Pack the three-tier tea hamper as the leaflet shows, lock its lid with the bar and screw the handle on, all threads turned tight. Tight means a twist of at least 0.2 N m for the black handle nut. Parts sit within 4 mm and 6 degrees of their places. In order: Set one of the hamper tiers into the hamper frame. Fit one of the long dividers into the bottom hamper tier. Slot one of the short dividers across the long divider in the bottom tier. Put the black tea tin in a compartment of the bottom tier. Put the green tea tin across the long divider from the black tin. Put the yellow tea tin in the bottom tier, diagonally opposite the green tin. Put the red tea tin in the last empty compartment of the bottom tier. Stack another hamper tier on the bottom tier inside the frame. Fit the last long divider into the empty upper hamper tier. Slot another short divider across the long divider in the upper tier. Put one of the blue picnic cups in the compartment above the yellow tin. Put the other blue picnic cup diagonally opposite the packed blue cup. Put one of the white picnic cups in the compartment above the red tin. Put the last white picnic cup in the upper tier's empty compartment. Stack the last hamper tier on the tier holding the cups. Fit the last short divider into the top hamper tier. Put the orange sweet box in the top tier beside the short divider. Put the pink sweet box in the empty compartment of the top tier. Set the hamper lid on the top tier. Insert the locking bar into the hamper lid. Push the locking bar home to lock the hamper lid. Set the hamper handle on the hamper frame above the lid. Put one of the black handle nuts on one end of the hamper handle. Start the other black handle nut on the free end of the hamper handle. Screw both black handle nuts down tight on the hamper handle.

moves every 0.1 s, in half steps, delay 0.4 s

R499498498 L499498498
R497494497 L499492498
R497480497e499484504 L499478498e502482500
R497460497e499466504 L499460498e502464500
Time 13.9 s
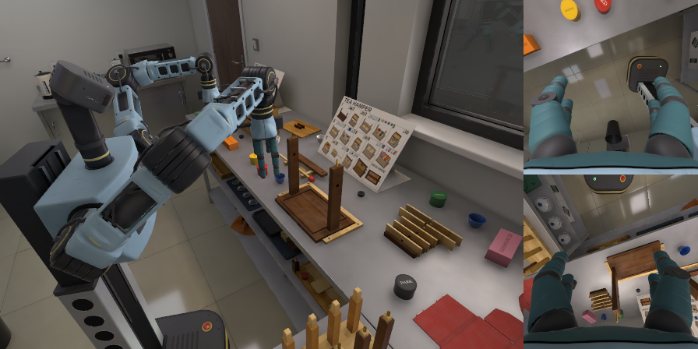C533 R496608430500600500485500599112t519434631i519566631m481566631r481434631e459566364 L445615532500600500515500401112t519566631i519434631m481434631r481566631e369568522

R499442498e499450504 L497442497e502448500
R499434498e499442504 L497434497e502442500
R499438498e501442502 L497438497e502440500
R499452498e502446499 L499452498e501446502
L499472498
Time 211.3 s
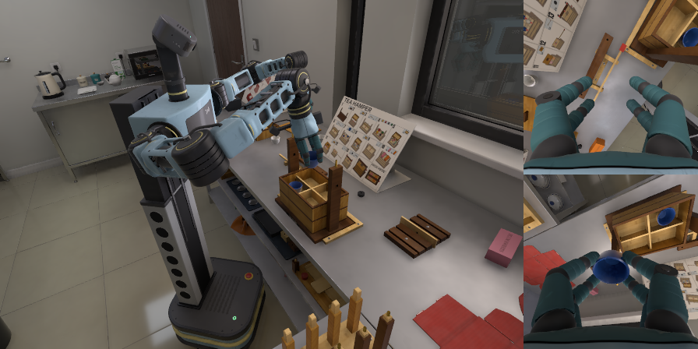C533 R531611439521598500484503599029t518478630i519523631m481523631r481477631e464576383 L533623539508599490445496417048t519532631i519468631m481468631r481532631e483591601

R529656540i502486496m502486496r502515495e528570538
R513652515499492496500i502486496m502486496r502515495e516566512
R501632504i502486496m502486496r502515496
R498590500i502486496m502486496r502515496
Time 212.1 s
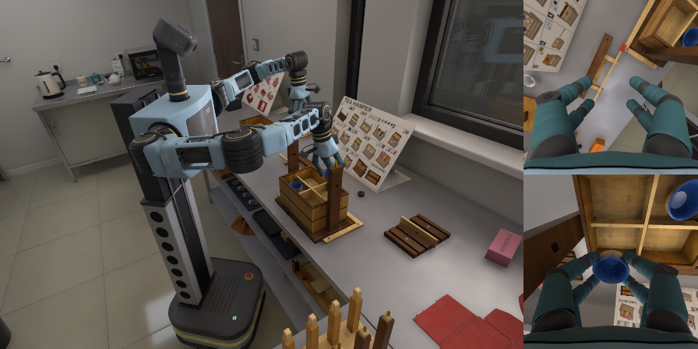C533 R548645462521598497455513588029t518478630i519523631m481523631r481477631e482587409 L533623539508599490444496417048t519532631i519468631m481468631r481532631e483591601

Ri502486496m502486496r502515495
Ri502486496m502486496r502515495
Ri502486496m502486496r502515495
R497498497i502486496m502486496r502515496
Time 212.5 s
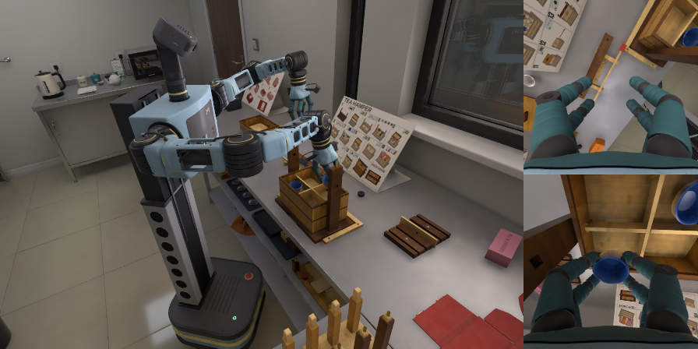C533 R548650462521598497455513588029t518478630i519523631m481523631r481477631e483590409 L533623539508599490445496417048t519532631i519468631m481468631r481532631e483591602

R497498495i502486496m502486496r502514496
Ri502486496m502486496r502515495
Ri502486496m502486496r502515495
Ri502486496m502486496r502515495
Ri502486496m502486496r502515495
Ri502486496m502486496r502515495
Ri502486495m502486495r502515495
R496502499i502486496m502486496r502515496
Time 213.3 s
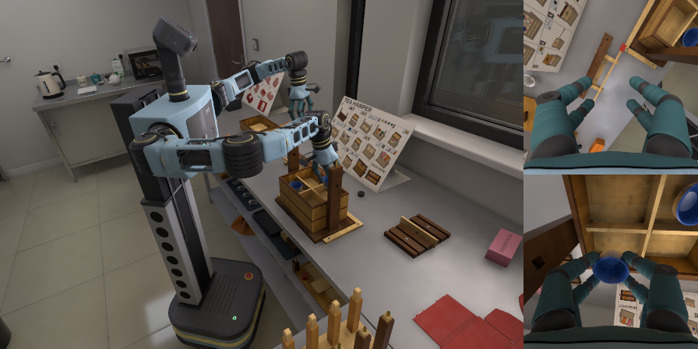C533 R548650461521598497455513588029t518478630i519523631m481523631r481477631e482590408 L533623539508599490444496417048t519532631i519468631m481468631r481532631e483591602

R496508499500500502500i502486496m502486496r502514496
R496520499i502486496m502486496r502515495
R496534499i502486496m502486496r502515495
R496548499i502486496m502486496r502515495
R497560497i502486496m502486496r502515495
R497562497i502486496m502486496r502515495
R499556498i502486496m502486496r502515495
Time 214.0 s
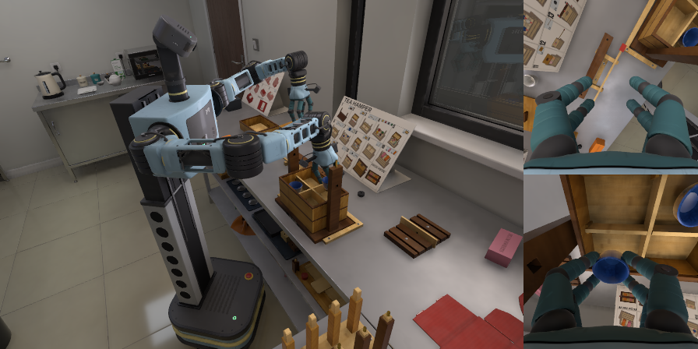C533 R548651462521598497455512588029t518478630i519523631m481523631r481477631e483591409 L533623539508599490444496417048t519532631i519468631m481468631r481532631e483591602

R498542500i502486496m502486496r502515495
Ri502486496m502486496r502515495
R496510499i502486496m502486496r502514496
Ri502486496m502486496r502514496
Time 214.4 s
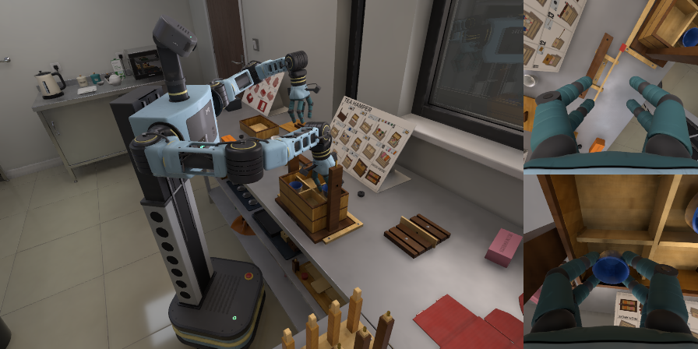C533 R548660461520598497455512588029t518478630i519523631m481523631r481477631e483595409 L533623539508599490444496417048t519532631i519468631m481468631r481532631e483591602

Ri502486495m502486495r502515495
Ri502486496m502486496r502515495
Ri502486496m502486496r502515495
Rt500504499i501491498m501491498r501509498 L494506509500498500500t499505500i500495500m500495500r500505500
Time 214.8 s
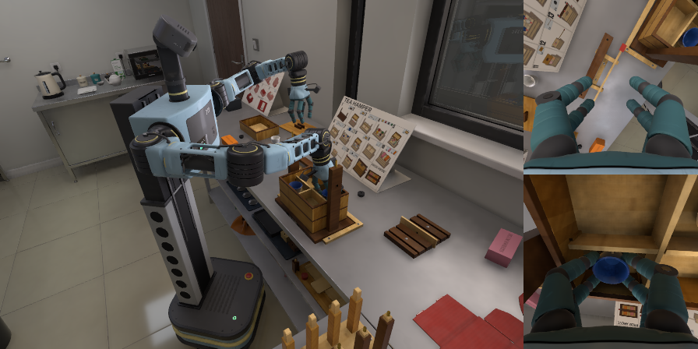C533 R548664462520598497455512588029t518478630i519523631m481523631r481477631e483598410 L533623539508599490444496417048t519532631i519468631m481468631r481532631e483591602

R498502500t500501500i500499500m500499500r500502500 L483522537502490500500
Rt500498500i500502500m500502500r500498500 L470542571506480499500
Rt500496500i500504500m500504500r500496500 L457564609508472500500
R496498499t500492500i500508500m500508500r500493500 L449578634510466500500
R496486499t500491500i500508500m500509500r500492500 L445586649510462502500
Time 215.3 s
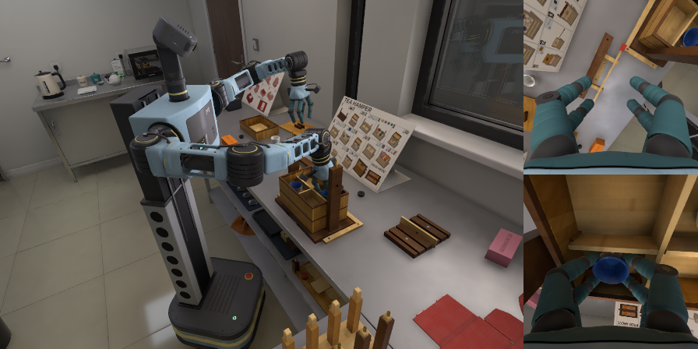C533 R548664461520598497455512588029t519478630i519523631m481523631r481477631e483598409 L533623539508599490445496417052t519534631i519466631m481466631r481534631e483591602

R497470497t500494500i500505500m500506500r500495500 L442588653511460505500
R497452497 L440590654511458505500
R497426497e500462498 L436590653513458505500e379500508
R499388498e498444500 L436590653513458505500e390498502
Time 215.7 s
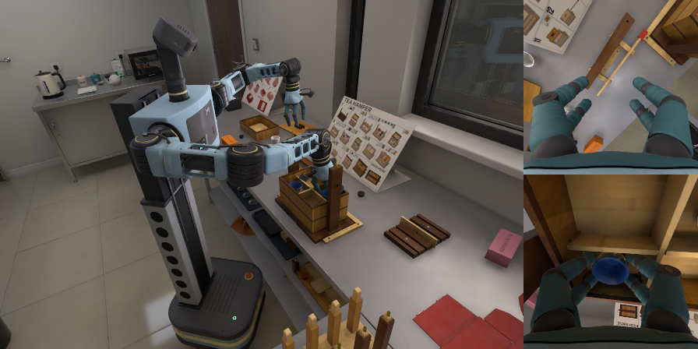C533 R548665462520598497455512588040t519472631i519528631m481528631r481472631e483598410 L527633556509599495457499410058t518537631i519463631m481463631r481537631e470593608

R493356494e495430497 L436590653511460505500e404496495
R480338489t500500501e488424489 L438590656511460505500e423494494
R458344478 L438590654511460505500e438494491
R422370458 L441590652511460507500e463492493
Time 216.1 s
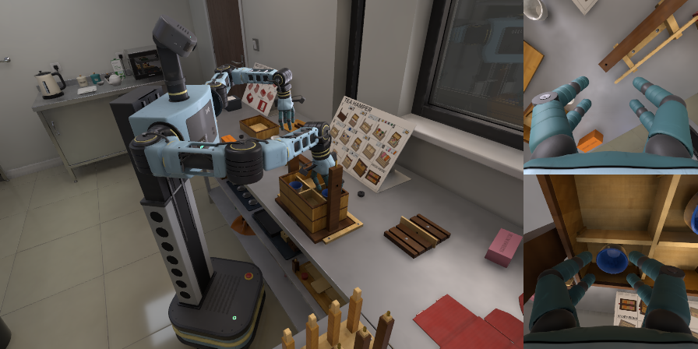C533 R548657462521598497455512588047t519468630i519532631m481532631r481468631e483595409 L519648580506600502478503402058t518537631i519463631m481463631r481537631e448594613

R389406438 L446588637511464507500e478496497
R367444420 L458578605509472504500
R359466404 L471562567506482501500
R365476387503500503500 L483538535504490501500
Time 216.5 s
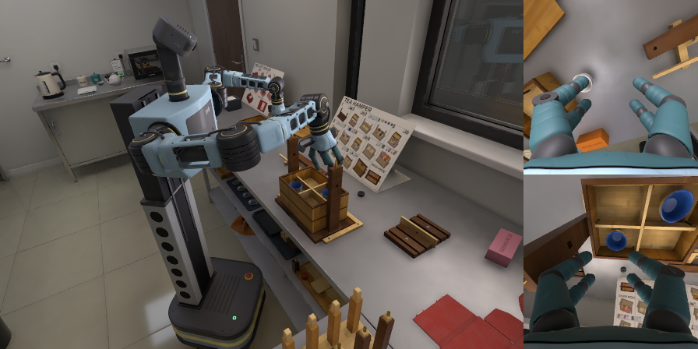C533 R544634460521598497455513588047t519468631i519532631m481532631r481468631e481584406 L510662604503600508500508400058t518537631i519463631m481463631r481537631e434593612

R379472372505500503500
R399464358507500504500
R413456347508500502500e359516402
R427450342510498502500e357520418
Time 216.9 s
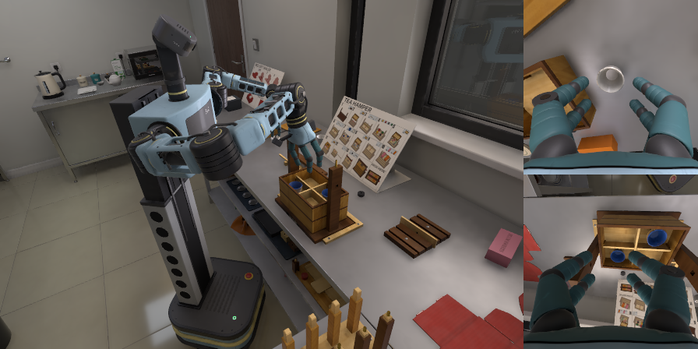C533 R525624449522597497455513588047t519468631i519532631m481532631r481468631e471578390 L503674621498599511514511402058t518537631i519463631m481463631r481537631e432593611

R434446340510498502500e357520435
R436446340510498502500
R440448348510500502500
R448456368508500502500
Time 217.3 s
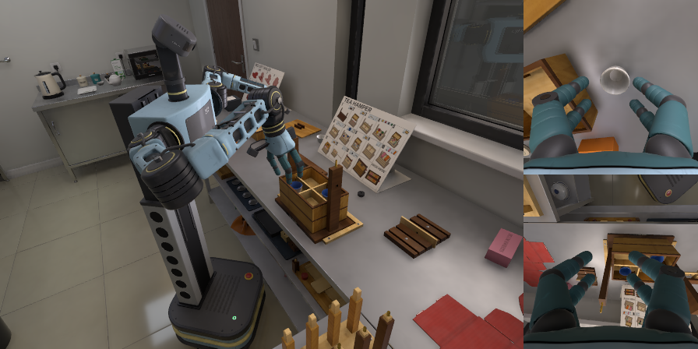C533 R510618427522597502454509589047t519468631i519532631m481532631r481468631e452581372 L503675622498599512515512402058t518537631i519463631m481463631r481537631e433593611

R461466398506500501500
R474480436504500501500
L500500500
hold
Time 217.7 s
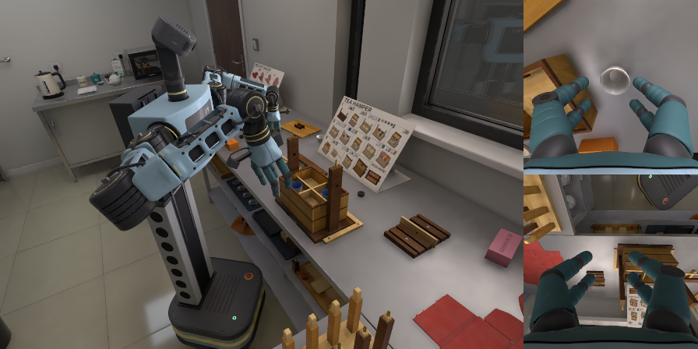C533 R501610404522597508453504588047t519468631i519532631m481532631r481468631e430584363 L503675622498599512515512402058t518537631i519463631m481463631r481537631e433593611

hold
hold
hold
hold
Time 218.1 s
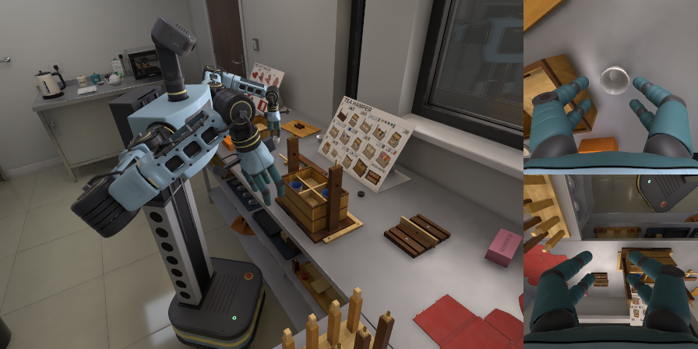C533 R497607394522597510453501588047t519468631i519532631m481532631r481468631e422587361 L503675622498599512515512402058t518537631i519463631m481463631r481537631e433593612

hold
L497500497
hold
hold
L499498498
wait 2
L502518499t500495500i500505501m500505501r500495501
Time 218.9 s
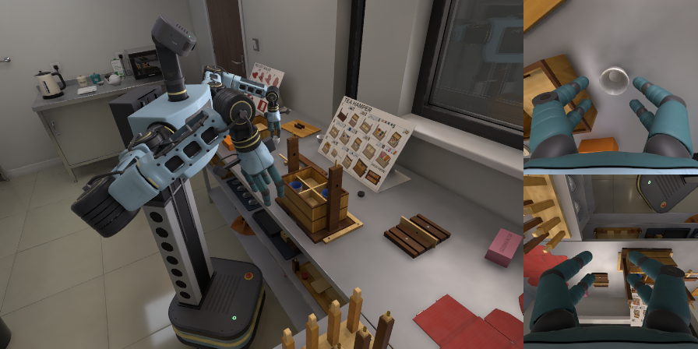C533 R497607394521597510453501588047t519468631i519532631m481532631r481468631e421587361 L503676621498599512515512402058t518537631i519463631m481463631r481537631e433593612

L504536499
L504550499t500495500i500505500m500505500r500495500
L504550499t500495500i500505500m500505500r500495500
L502536499t500495500i500505500m500505500r500495500
Lt500495500i500505500m500505500r500495500e506508501
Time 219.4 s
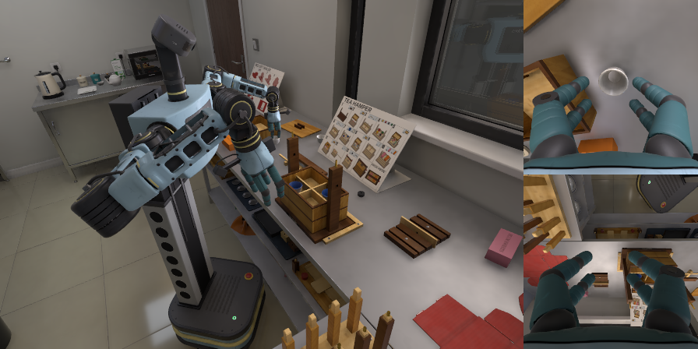C533 R497607393522597510453501588047t519468631i519532631m481532631r481468631e421587361 L503677621498599512515512402054t518535631i519465631m481464631r481535631e433593612

Lt500495500i500505500m500505500r500495500
Lt500495500i500505500m500505500r500495500
Lt500495500i500505500m500505500r500495500
Lt500495500i500505500m500505500r500495500
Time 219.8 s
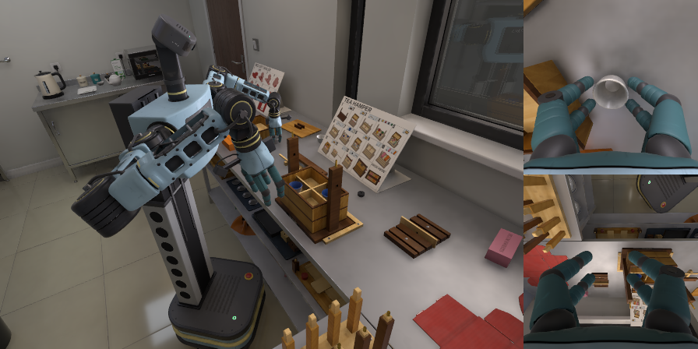C533 R497607394521597510453501588047t519468631i519532631m481532631r481468631e421587361 L504684621498599512515512402043t518529631i519470631m481470631r481530631e438594612

Lt500499500i500505500m500501500r500495500
L498494500t500498499i500504499m500504499r500497499
L498472500t500494498i500509497m500510497r500491497
L498442500t500490497i500514495m500516495r500486495
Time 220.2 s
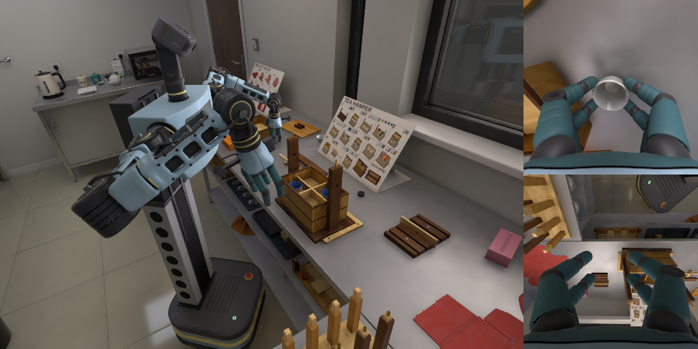C533 R497607394522597510453501588047t519468631i519532631m481532631r481468631e422587361 L504684621498599512515512402032t518524631i519475631m481475631r481525631e437594612

L498398500t500490497i500515495m500516495r500485495
L497362497e457490492
L500338492i500513496e459494492
L503330480
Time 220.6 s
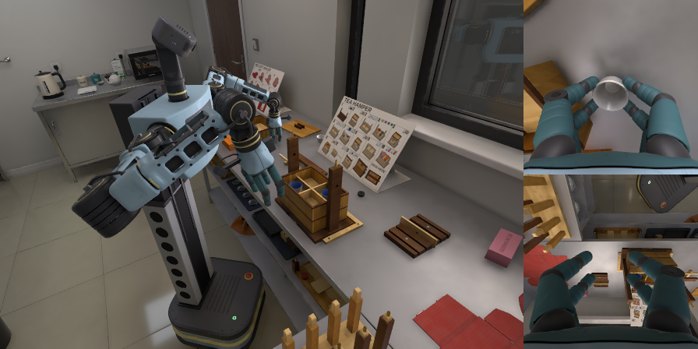C533 R497607394521597510453501588047t519468631i519532631m481532631r481468631e422587361 L504683621498599512515512402029t518523631i519477631m481476631r481523631e437594612

L516348450500496500500
L531374415500494502500
L546416377500490502500e565504512
L555452351500490502500
